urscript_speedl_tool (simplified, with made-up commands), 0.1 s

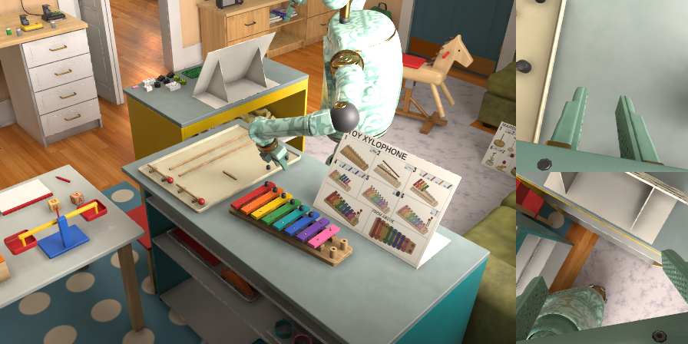R 133 744 2418, -41 91 5, 11 -1 99, 110. L 85 1041 1633, 37 87 33, 66 1 -75, 29. Base. Camera 1127, 0 55 84, 100 0 0

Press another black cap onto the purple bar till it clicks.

right: speedl(in_tool([0.000, 0.000, 0.000, 0.00, 0.00, 0.00]), a=5)
right: rq_move(0)
left: speedl(in_tool([0.112, -0.179, 0.089, -0.06, 0.01, 0.12]), a=5)
left: rq_move(188)
set_base([0.000, 0.000, 0.00])
